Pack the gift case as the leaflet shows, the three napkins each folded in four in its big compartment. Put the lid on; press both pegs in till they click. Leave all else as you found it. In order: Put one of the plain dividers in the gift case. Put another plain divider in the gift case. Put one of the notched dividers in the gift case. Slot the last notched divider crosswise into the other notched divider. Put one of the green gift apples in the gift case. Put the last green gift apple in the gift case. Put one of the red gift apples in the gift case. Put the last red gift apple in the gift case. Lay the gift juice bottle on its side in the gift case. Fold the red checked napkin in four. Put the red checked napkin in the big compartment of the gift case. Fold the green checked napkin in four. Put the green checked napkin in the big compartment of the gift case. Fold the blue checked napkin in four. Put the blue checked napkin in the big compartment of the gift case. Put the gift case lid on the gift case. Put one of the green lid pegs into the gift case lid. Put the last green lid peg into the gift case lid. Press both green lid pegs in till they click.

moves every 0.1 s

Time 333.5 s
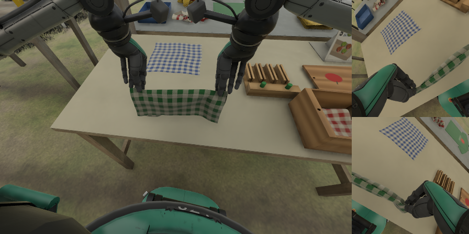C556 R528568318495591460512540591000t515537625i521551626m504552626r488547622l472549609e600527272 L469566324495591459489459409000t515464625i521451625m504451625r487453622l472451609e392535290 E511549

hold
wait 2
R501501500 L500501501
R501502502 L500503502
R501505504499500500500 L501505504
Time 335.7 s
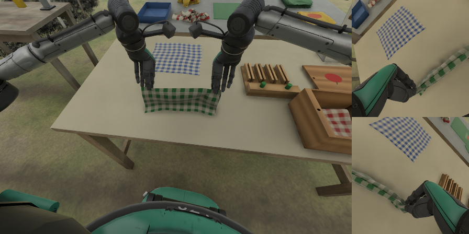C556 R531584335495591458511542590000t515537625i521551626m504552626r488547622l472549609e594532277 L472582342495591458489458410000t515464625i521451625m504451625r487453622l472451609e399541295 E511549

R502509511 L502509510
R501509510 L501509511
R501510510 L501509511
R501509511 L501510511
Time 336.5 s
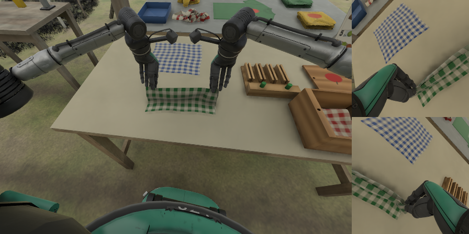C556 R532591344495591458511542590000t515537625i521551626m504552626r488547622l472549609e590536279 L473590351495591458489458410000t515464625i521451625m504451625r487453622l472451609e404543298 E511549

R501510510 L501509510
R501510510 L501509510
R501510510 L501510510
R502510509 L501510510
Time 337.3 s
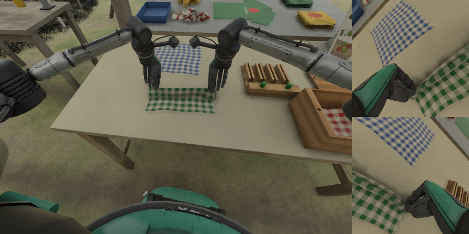C556 R533599352495591458511542590000t515537625i521551626m504552626r488547622l472549609e584539282 L474598358495591458489458410000t515464625i521451625m504451625r487453622l472451609e408545300 E511549

R502509508e493500503 L501509508
R501507507 L501508507
R501505506 L501506506
R501505504 L501505504
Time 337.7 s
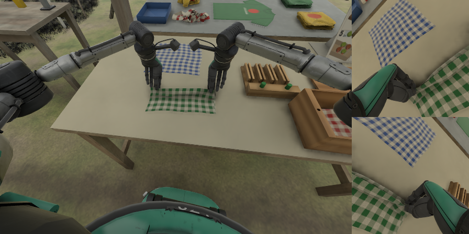C556 R533603354495591458511542590000t515537625i521551626m504552626r488547622l472549609e581540283 L474601361495591458489458410000t515464625i521451625m504451625r487453622l472451609e411546301 E511549

R500503503 L500503503
hold
R500500500
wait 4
Rt501517494i499491497m500496498r499502500l500502500 Lt501484495i499508497m500501499r500498500l500498500
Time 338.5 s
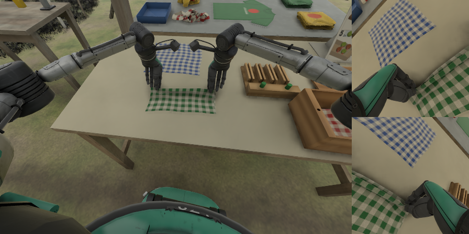C556 R533603355495591458511542590000t515537625i521551626m504552626r488547622l472549609e581540283 L474602362495591458489458410000t515464625i521451625m504451625r487453622l472451609e411547301 E511549

Rt500505497i500502499m500503499r499510500l500509500 Lt500495498i500497499m500494500r500491500l499492500
R500499500501500500500t500503499i500503499m500502499r500507500 L500499499t500497499i500495500r500492500l500494500
Rt500496499i500509499m500507499r500510500l500509500 L500499499501500500500t500505500i500488500m500490501r500488500l501490500
R500498499502500500500t500498500i500506500m500504500r500504500l501504500 L500498500t499504501i500494500m500496501r500496500l501495500
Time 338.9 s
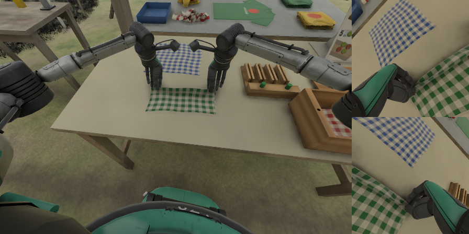C556 R533603355495591459511541590006t515537624i521557625m504557625r487557622l472559609e581540283 L474602362495591459489459410007t515464624i521442626m504442625r487442622l472441609e411547301 E511549

Rt500493500i500509500m500507500r500508500l500507500 L500498500502501500500t500508501i500492500m500493501r500493500l500492500
Rt500497500i500503500m500503500r500504500l500504500 Lt500502500i500499500m500498500r500497500l500497500
R500499500501500500500t500492500i500506500m500507500r500508500l500508500 L500499499501500500500t500507500i500494500m500493500r500492500l500493500
R500499500502500500500t500497500i500502500m500503500r500503500l500503500 L500500499501500499500t500501500i500499500m500499500r500498500l500498500
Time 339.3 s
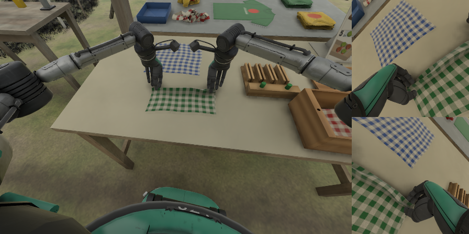C556 R533603355495592461511539591019t515530624i521564625m504564625r487565622l472566609e582540283 L474601362495592461489460409019t515470625i521436625m504436625r487435622l472434610e410547301 E511549

Rt500493500i500507500m500507500r500507500l500507500 L500499499t500506500i500494500m500494500r500494500l500494500
R501498499502500500500t500497500i500502500m500502500r500502500l500503500 L500499500502500500500t500501500i500499500m500499500r500499500l500498500
R503498500502500500500t500493500i500506500m500506500r500506500l500507500 L498498501502500500500t500507500i500494500m500493500r500494500l500493500
R506497500503500499500t500497500i500502500m500502500r500502500l500503500 L496497501503500500500t500501500i500499500m500499500r500499500l500499500
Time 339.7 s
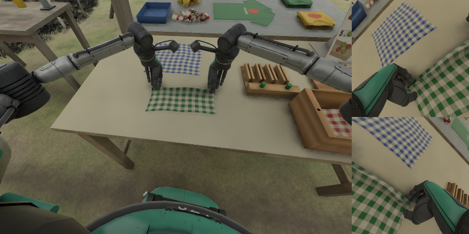C556 R534602355495593463511537592031t515524624i521569625m504570625r487570622l472572610e584540282 L474601362495593463488463408028t515475625i521432626m504431626r487431622l472429610e409547300 E511549

R508496500504500499500t500495500i500505500m500505500r500505500l500505500 L493496502504500499500t500506500i500494500m500494500r500494500l500495500
R510495500505500499500t500497500i500502500m500502500r500503500l500502500 L491496502505500499500t500501500i500499500m500499500r500499500l500499500
R512494500506500500500t500496500i500504500m500504500r500504500l500504500 L490495502505500499500t500505500i500495500m500495500r500495500l500495500
R512493500506499500500 L489494503505500500500t500501500i500499500m500499500r500499500l500499500
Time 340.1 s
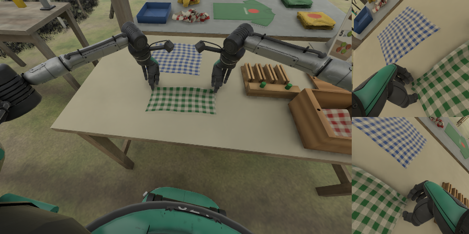C556 R538601355496595470511530595039t515520624i521574625m504574625r487574622l472576610e588539279 L470599363496595469488469406036t515478625i521428626m504427626r487427622l472425610e406546298 E511549

R509490499507497500500t500497500i500503500m500503500r500503500l501503500 L489492503506501499500t500505500i500496500m500496500r500496500l500496500
R506487497507495499500t500497500i500502500m500502500 L489490502507502499500t500502500i500499500m500499500r500499500l500499500
R503483493508493499500t500497500i500503500m500503500r500503500l500502500 L489486499507504498500t500504500i500496500m500496500r500496500l500496500
R501480491509491500500l500502500 L490483498508506498500t500501500i500499500m500499500r500499500l500499500
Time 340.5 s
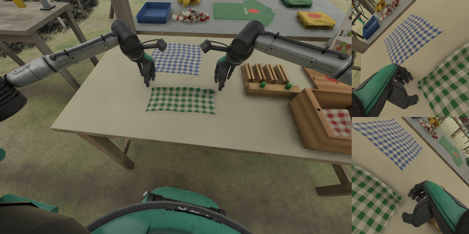C556 R540595354499598480504520598045t515517624i521577625m504577625r487578622l473579610e594538276 L466595364497598479484478404042t515482625i521424626m504424626r487424622l472422610e400545295 E511549

R499481490509488500500t500498500i500502500m500502500r500502500l500502500 L490481497508507498500t500503500i500497500m500497500r500497500l500497500
R497483491508487500500t500497500i500502500m500502500r500502500l500503500e516493488 L491480496508507498500i500499500m500499500r500499500
R494488492506485501500e511493492 L490482496507506499500t500503500i500498500m500498500r500498500l501498499
R492492494504484501500i500502500m500502500r500502500e508498493 L491486497506505499500
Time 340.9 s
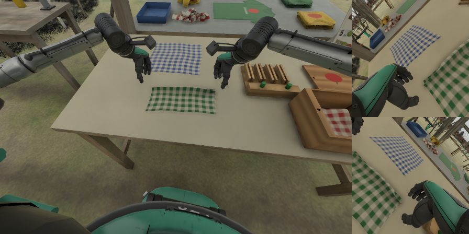C556 R539589351501600491485509598050t514514624i521579625m504579625r487580622l472582610e601535271 L462588363497599490475489404047t514484625i521423626m503422626r487422622l473420609e393542289 E511549

R489497495502483501500e503501497 L492490498504504499500i500498500m501498500r500498500l500498500
R488500497501483501500t501498500i500502500m500502500r500502500l500502500 L492492498502504499500t501501500
R487502497501482501500 L492494498501504499500
R487502497501482501500t500498500i500502500m500502500r500502500l500502500 L492495498501504499500t500501500i500499500m500499500r500499500
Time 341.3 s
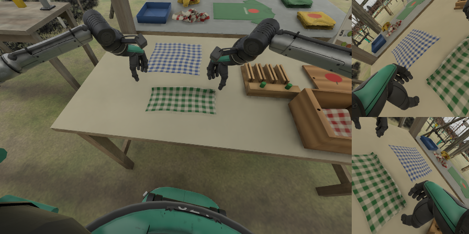C556 R534589350502600493462507592054t515512624i521581625m504581625r487582622l472584610e602536270 L459585363498600493469493405049t515485625i521421626m504421626r487420622l472418609e389540286 E511549

R488501497501482501500 L493496498501503499500
R488501497501482501500t500498500i500502500m500502500r500502500l500501500 L493495498501503500500t500502500i500499500r500499500l500499500
R487501497501482501500 L493495498501503500500t500501500
R487502496500482501500t500498500i500502500m500502500r500502500l500502500 L492495498501503500500t500501500i499499500m500499500r500499500
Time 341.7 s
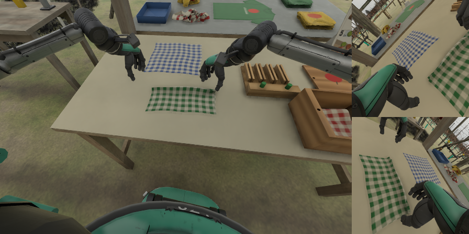C556 R529590349502600495440505580058t515511624i521583625m504583625r487584622l472586610e601538271 L456583362498600495465495406051t515487625i521420626m504420626r487420622l472417609e387539283 E511549

R487502496501481501500 L492495498501503499500
R488502497501481501500t500498500i500502500m500502500r500502500l500502500 L492495498501504499500t500501500i500499500m500499500r500499500l500499500
R488501497501482501500 L493495498501504499500i500499500
R488501497501482501500t500498500i500502500m500502500r500502500e492502506 L493495498501503500500t500501500i500498500m500499500r500499500
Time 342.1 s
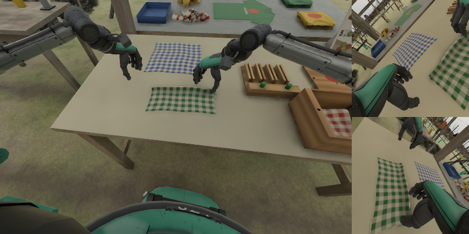C556 R524590348502600497421504562062t515509624i521585625m504585625r487586622l472588610e598540273 L453581361499600496460496408053t515487625i521419626m504419626r487419622l472416609e384538280 E511549

R487501497501482501500l501500500 L493495498501503500500t500501500i500499500
R488501497501482501500t500498500i500502500m500502500r500502500l501501499 L492495498501503500500t500501500i500499500m500499500r501499500l501499500
R487502496501482501500 L492495498501503499500
R488502496501482501500t500498500i500502500m500502500r500502500l500502499 L492495499501503499500t500501500i500499500m500499500r500498500l500499500
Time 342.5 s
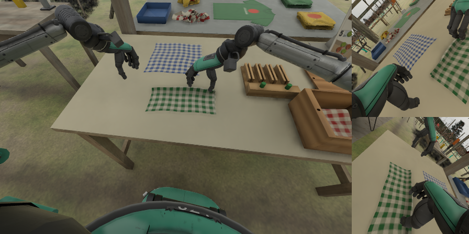C556 R519591347501600498408501540066t515507624i521587625m504587625r487588622l474586610e594542275 L450579361499600498456498410055t515488625i521418626m504418626r488418622l473415609e382536278 E511549

R487502497501482501500m500501500 L493495498501504499500r500499500
R488501497501482500500 L492495498501503500500
R489502497500483500500 L494496498501503500500
R490502497500486500500 L494496499
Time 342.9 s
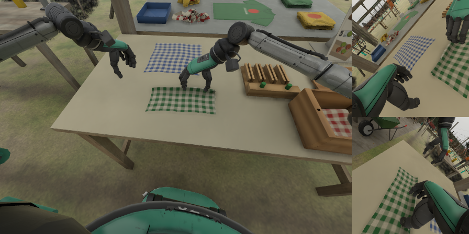C556 R514592345500600499401501517067t515506624i521588625m504588625r487589622l474586610e589544278 L447578360499600500452499412056t515489625i521417626m504418626r488417622l472415609e381535275 E511549

R493501498500490501500l499504499 L496498499500502499500
R496500499501494501500 L498498499
R499500499500497500500 L499499499500501500500
hold
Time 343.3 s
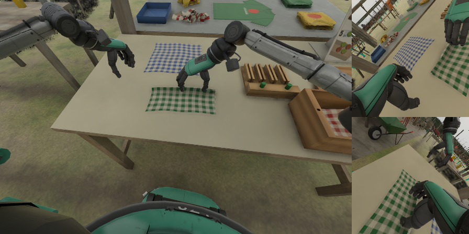C556 R513592345500600500400500509068t515506624i521588625m504588625r487589622l473590609e586545279 L446577360500600500451500413056t515489625i521417626m504418626r488417622l472415609e380534274 E511549

R500499500
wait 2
R498501500
R495503500501500500500
R489506500
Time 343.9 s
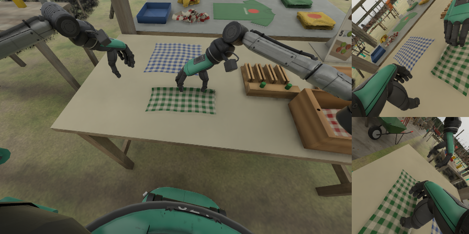C556 R511593345500600500400500509068t515506624i521588625m504588625r487589622l473590609e585545280 L446577360500600500451500413056t515489625i521417626m504418626r488417622l472415609e380534274 E511549

R484508500e491500505
R481511500
R481512501501500500500
R484514500
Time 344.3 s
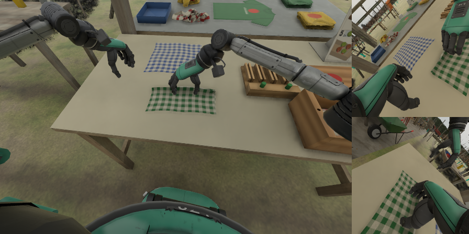C556 R504598345500600501400500509068t515506624i521588625m504588625r487589622l473590609e581546282 L446577360500600500451500413056t515489625i521417626m504418626r488417622l472415609e380534274 E511549

R489514501
R494514500
R498514500
R500512500
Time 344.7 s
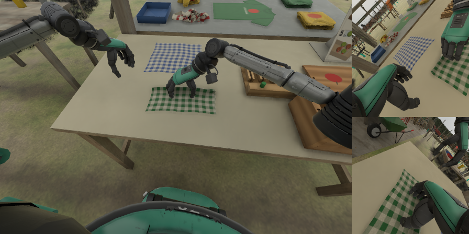C556 R502603346500600501400500509068t515506624i521588625m504588625r487589622l473590609e578548282 L446577360500600500451500413056t515489625i521417626m504418626r488417622l472415609e380534274 E511549

R500510500
R499507499
R500504500
hold
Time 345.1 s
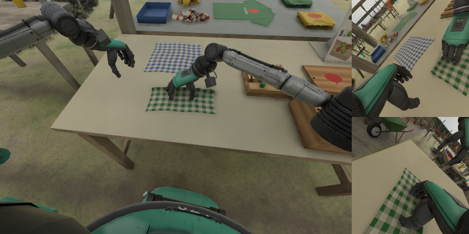C556 R502606346500600501400500509068t515506624i521588625m504588625r487589622l473590609e578550282 L446577360500600500451500413056t515489625i521417626m504418626r488417622l472415609e380534274 E511549

R500500500
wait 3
R501500500
R501501500
R501502500
R500502500
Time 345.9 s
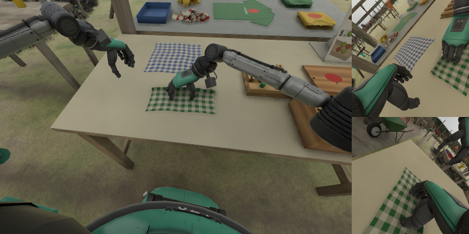C556 R502606346500600501400500509068t515506624i521588625m504588625r487589622l473590609e578550282 L446577360500600500451500413056t515489625i521417626m504418626r488417622l472415609e380534274 E511549

R500502500
R500502500
R500502499
R500502499
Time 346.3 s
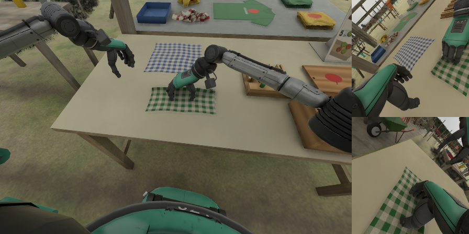C556 R502607346500600501400500509068t515506624i521588625m504588625r487589622l473590609e577551282 L446577360500600500451500413056t515489625i521417626m504418626r488417622l472415609e380534274 E511549

R500503500
hold
hold
hold
Rt500506500i500494500m500495500r501495500l500496500
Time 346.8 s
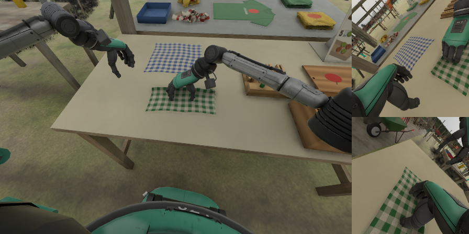C556 R502607346500600501400500509068t515505624i521588625m504588625r487589622l473590609e577551282 L446577360500600500451500413056t515489625i521417626m504418626r488417622l472415609e380534274 E511549

hold
R500502500i500494500r500495500l500496500
Rt500506500i500495500m500495500r500495500l500495500
Ri500494500r500495500l500495500
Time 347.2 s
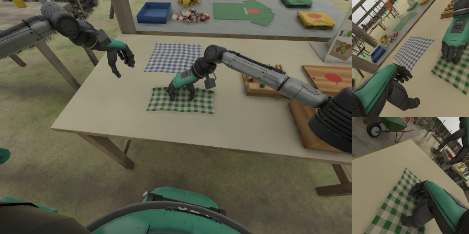C556 R502607346500600501400500509057t515510624i521582625m504581625r488581622l473583609e577551282 L446577360500600500451500413056t515489625i521417626m504418626r488417622l472415609e380534274 E511549

R501502499t500505500m500495500r500495500l500495500
Rt500505500i500495500m500496500r500495500l500495500
Rt500505500i500495500m500496500r500495500l500495500
Rt501505500i500495500m500496500r500495500l500495500
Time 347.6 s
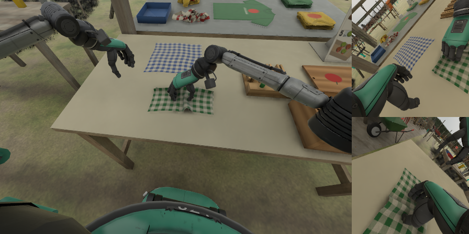C556 R502607346500600501400500509047t514515624i521577625m504576625r488575622l473576609e577551282 L446577360500600500451500413056t515489625i521417626m504418626r488417622l472415609e380534274 E511549

Rt501505500i500496500m500496500r500495500l500495500
Rt501505500i500495500m500496500r500494500l500495500
R501502500m500496500r500494500l500495500
Rt500505500i500496500m500496500r500494500l500495500
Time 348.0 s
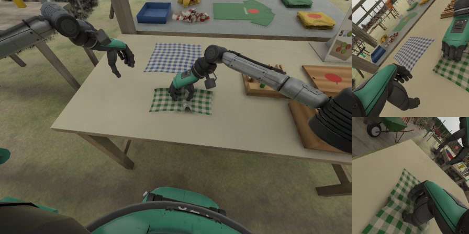C556 R502607346500600501400500509039t515518624i521573625m504571625r488568622l472570609e577551282 L446577360500600500451500413056t515489625i521417626m504418626r488417622l472415609e380534274 E511549

Ri500496500m500496500r500494500l500495500
Rt500505500i500496500m500496500r500494500l500495500
Rt500505500i500496500m500496500r500494500l500495500
R500502500t500505500i500495500m500496500r500494500l500495500
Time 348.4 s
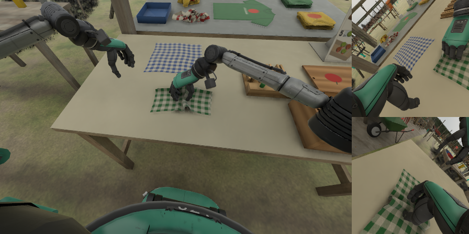C556 R502607346500600501400500509030t515522624i521569625m504566625r488560622l472563609e577551282 L446577360500600500451500413056t515489625i521417626m504418626r488417622l472415609e380534274 E511549

Rt500506500i500495500m500496500r500494500l500495500
Rt500506500i500495500m500496500r500494500l500495500
R501502500t500506500i500495500m500496500r500494500l500495500
Rt500507500i500495500m500496500r500494499l500495500
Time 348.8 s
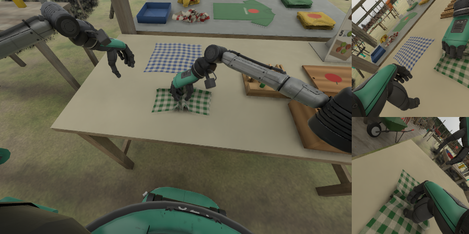C556 R502607346500600501400500509020t515527625i521563626m504561625r488553622l472557609e577551282 L446577360500600500451500413056t515489625i521417626m504418626r488417622l472415609e380534274 E511549

Rt500507500i500495500m500496501r500494499l500495500
R500501500t500507500i500494500m500496501r500495500l500495500
Rt501508499i500494500m500495500l501494500
R500502500t501508499i500494499m500494499
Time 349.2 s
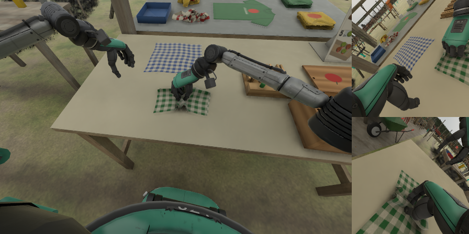C556 R502607346500600501400500509007t515534625i521556626m504556626r488547622l472550610e577550282 L446577360500600500451500413056t515489625i521417626m504418626r488417622l472415609e380534274 E511549

Rt500508499i500493499m500494499
Rm500495500
Rt500502499i500494499m500495500
Ri500494499m500495500
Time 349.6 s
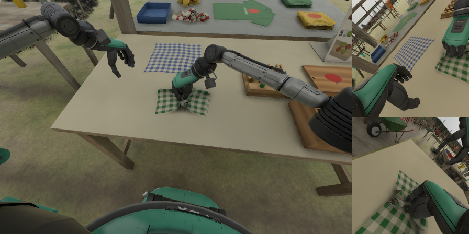C556 R502607346500600501400500509001t515535625i522552626m504551626r488547622l473548609e577551282 L446577360500600500451500413056t515489625i521417626m504418626r488417622l472415609e380534274 E511549

Rm500495499
Rt501510498i499497499m501498499
Rt501517495i499494497m501498498
Rt502523492i499491496m501496497
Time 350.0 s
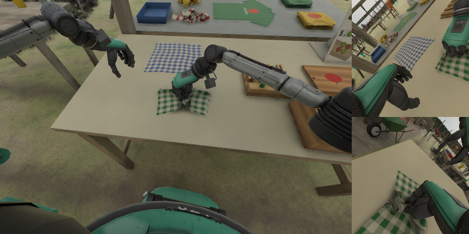C556 R502607346500600501400500509000t515535625i521549625m504549625r488547622l473548609e577551282 L446577360500600500451500413056t515489625i521417626m504418626r488417622l472415609e380534274 E511549

hold
hold
Rm500495498
hold
hold
Rt502523492
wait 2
R500500500
R500499500
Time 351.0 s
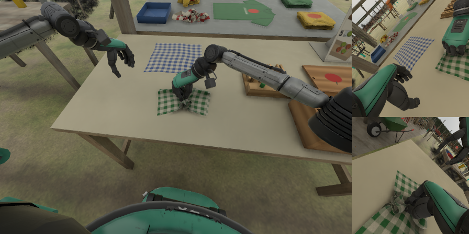C556 R502607346500600501400500509000t515536625i522549625m504549626r488547622l473548609e577550282 L446577360500600500451500413056t515489625i521417626m504418626r488417622l472415609e380534274 E511549

R500497500m500495497
R500495500
R500492500
R500490500
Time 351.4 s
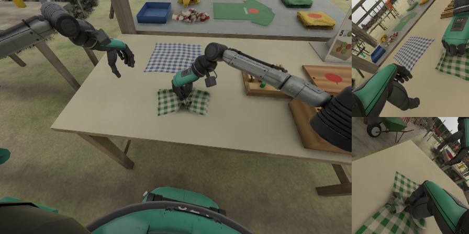C556 R502605346500600501400500509000t514536625i522549625m503548625r488547622l473548609e578550282 L446577360500600500451500413056t515489625i521417626m504418626r488417622l472415609e380534274 E511549

R500487499
R500486499499500500500
R500483500
R500481500
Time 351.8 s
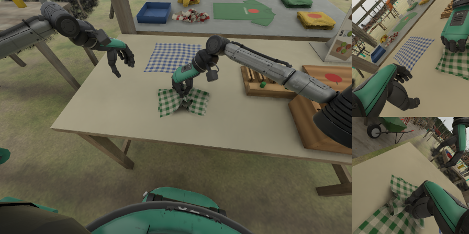C556 R502600346500600500400500509000t514536625i522549625m503548625r488547622l473548609e578548282 L446577360500600500451500413056t515489625i521417626m504418626r488417622l472415609e380534274 E511549

R500479500
R500479499
R499478499
R499478500
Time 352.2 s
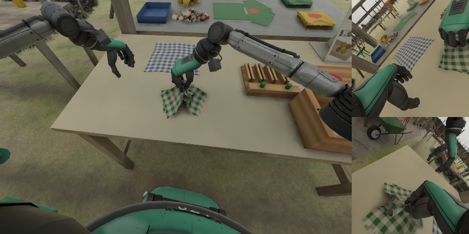C556 R502591346500600500400500509000t514536625i522549625m503548625r488547622l473548609e579544283 L446577360500600500451500413056t515489625i521417626m504418626r488417622l472415609e380534274 E511549

R500478500e502488502
R500478499e502487502
R501478499
R501479499
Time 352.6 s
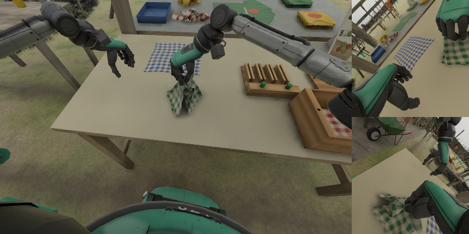C556 R502583345500600500400500509000t514536625i522549625m503548625r488547622l473548609e580540283 L446577360500600500451500413056t515489625i521417626m504418626r488417622l472415609e380534274 E511549

R503480497500501500500
R504480496500503500500
R507481494500505500500
R508482492500506500500
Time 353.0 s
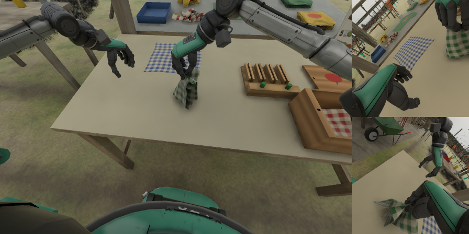C556 R503575344500600500401500512000t514536625i522549625m503548625r488547622l473548609e582537283 L446577360500600500451500413056t515489625i521417626m504418626r488417622l472415609e380534274 E511549

R510483490500506500500
R509483490500506500500
R508485491500505500500
R507487493500505500500
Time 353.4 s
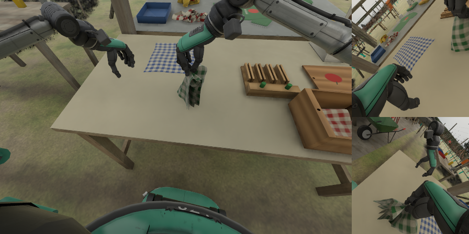C556 R507568340500600501402500521000t514536625i522549625m503548625r488547622l473548609e588534280 L446577360500600500451500413056t515489625i521417626m504418626r488417622l472415609e380534274 E511549

R505491495e509493495
R504494497499502500500
R502497498
hold
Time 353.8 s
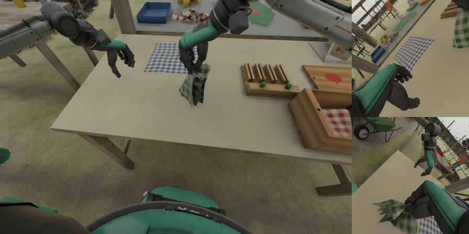C556 R509566339500600500403500524000t514536625i522549625m503548625r488547622l473548609e591532279 L446577360500600500451500413056t515489625i521417626m504418626r488417622l472415609e380534274 E511549

hold
hold
hold
hold
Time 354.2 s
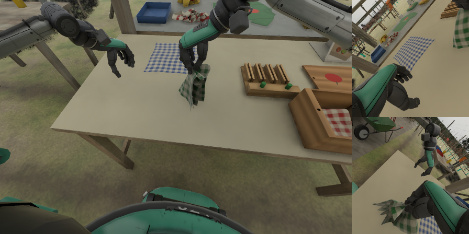C556 R509566339500600500403500524000t514536625i522549625m503548625r488547622l473548609e591532279 L446577360500600500451500413056t515489625i521417626m504418626r488417622l472415609e380534274 E511549

hold
hold
hold
hold
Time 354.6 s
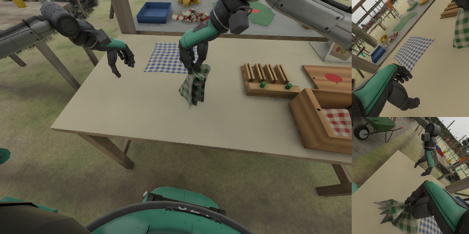C556 R509566339500600500403500524000t514536625i522549625m503548625r488547622l473548609e591532279 L446577360500600500451500413056t515489625i521417626m504418626r488417622l472415609e380534274 E511549

hold
E490500
E466500
E431500
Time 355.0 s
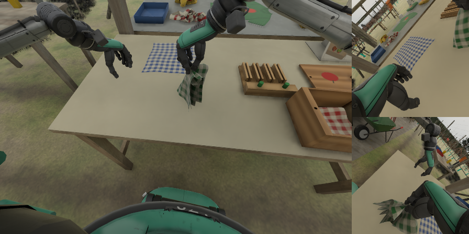C556 R507566339500600500403500522000t514536625i522549625m503548625r488547622l473548609e590532280 L444577359500600500452500412056t515489625i521417626m504418626r488417622l472415609e379534272 E510549

E398500
E376500
E373500
E388500
